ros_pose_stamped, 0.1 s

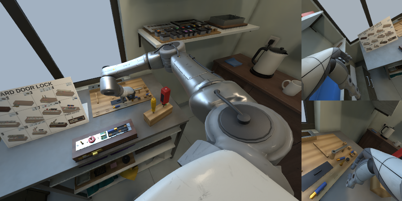R 646 -279 93, 15 0 -99, 4 -100 0, 6, tips 17 35 123, 18 67 124, 7 47 80, -11 43 71. L 405 514 466, 0 0 -100, -100 0 0, 104, tips 9 10 133, 25 -112 135, 7 -113 135, -11 -113 131. Base. Head -39 46. Camera 117 -49 662, 54 -44 -72, -63 -78 0
right_pose: {position: {x: 0.6462, y: -0.2792, z: 0.0935}, orientation: {x: 0.997, y: 0.019, z: 0.075, w: 0.000}}
right_gripper: {position: 0.0063}
right_thumb: {thumb_x: 0.0170, thumb_y: 0.0348, thumb_z: 0.1225}
right_index: {index_x: 0.0181, index_y: 0.0672, index_z: 0.1243}
right_middle: {middle_x: 0.0072, middle_y: 0.0472, middle_z: 0.0801}
right_ring: {ring_x: -0.0108, ring_y: 0.0434, ring_z: 0.0713}
left_pose: {position: {x: 0.4051, y: 0.5140, z: 0.4659}, orientation: {x: 0.707, y: -0.707, z: 0.000, w: 0.001}}
left_gripper: {position: 0.1037}
left_thumb: {thumb_x: 0.0088, thumb_y: 0.0099, thumb_z: 0.1331}
left_index: {index_x: 0.0249, index_y: -0.1125, index_z: 0.1348}
left_middle: {middle_x: 0.0065, middle_y: -0.1126, middle_z: 0.1353}
left_ring: {ring_x: -0.0114, ring_y: -0.1133, ring_z: 0.1313}
base: {forward: 0.0000, left: 0.0000, turn_left: 0.000}
head: {pan: -0.678, tilt: 0.800}

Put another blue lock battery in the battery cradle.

right_pose: {position: {x: 0.6634, y: -0.3026, z: 0.0876}, orientation: {x: 0.994, y: -0.062, z: 0.086, w: 0.007}}
right_thumb: {thumb_x: 0.0169, thumb_y: 0.0349, thumb_z: 0.1225}
right_index: {index_x: 0.0181, index_y: 0.0669, index_z: 0.1242}
right_middle: {middle_x: 0.0071, middle_y: 0.0473, middle_z: 0.0803}
right_ring: {ring_x: -0.0108, ring_y: 0.0434, ring_z: 0.0714}
left_pose: {position: {x: 0.4050, y: 0.5138, z: 0.4660}, orientation: {x: 0.707, y: -0.707, z: 0.000, w: 0.001}}
base: {forward: 0.0000, left: -0.0001, turn_left: 0.000}
